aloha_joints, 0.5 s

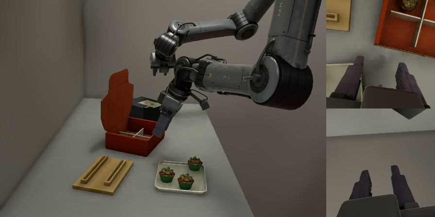R joints 27 30 -50 90 -43 -105 -37, 500 -305 194, 32 -71 -62, 89 46 -6, 34. L joints -2 20 -52 104 24 -74 33, 360 81 97, 35 1 -94, 4 -100 0, 54. Torso joints 624. Base. Camera 71 1015 475, 28 -91 -30, -95 -31 6
[-0.034, 0.346, -0.909, 1.807, 0.424, -1.291, 0.580, 0.57, 0.467, 0.528, -0.877, 1.565, -0.745, -1.829, -0.654, 0.36, 0.624, 0.000, 0.000, 0.000]

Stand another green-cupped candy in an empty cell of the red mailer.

[0.042, 0.601, -1.382, 1.987, 0.806, -1.289, 0.709, 0.57, 0.468, 0.528, -0.878, 1.564, -0.745, -1.828, -0.654, 0.36, 0.624, 0.000, 0.000, 0.000]
